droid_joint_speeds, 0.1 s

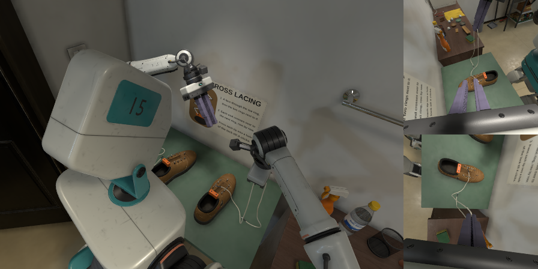R joints 150 47 -111 113 -65 87 139, 420 -205 353, 38 0 -92, 91 20 37, 2. L joints 122 41 -96 82 -39 79 135, 477 78 377, 0 -65 -76, -100 1 0, 16. Torso joints 300. Base. Camera -52 -315 924, 56 46 -68, 70 -71 9

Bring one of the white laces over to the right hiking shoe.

[-0.25, 0.16, -0.13, 0.36, 0.00, -0.09, 0.13, 1.00, 0.00, -0.01, 0.00, -0.01, 0.00, 0.00, 0.00, 0.87, 0.000, 0.000, 0.000, 0.00]
